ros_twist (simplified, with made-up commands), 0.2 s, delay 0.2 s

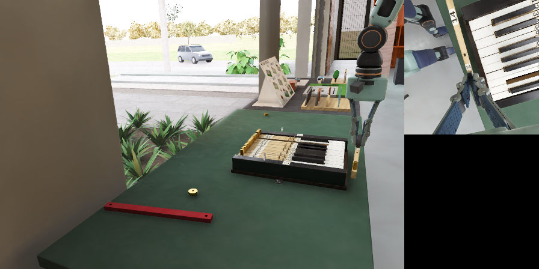R 275 -211 87, 1 -1 -100, 100 -6 1, 9. Base. Camera 319 727 405, 42 -85 -32, -90 -43 -5

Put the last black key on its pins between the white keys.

twist: {linear: {x: 0.115, y: -0.043, z: 0.043}, angular: {x: 0.01, y: -0.02, z: -1.19}}
gripper: {position: 0.000}
cmd_vel: {linear: {x: 0.000, y: 0.000}, angular: {z: 0.00}}
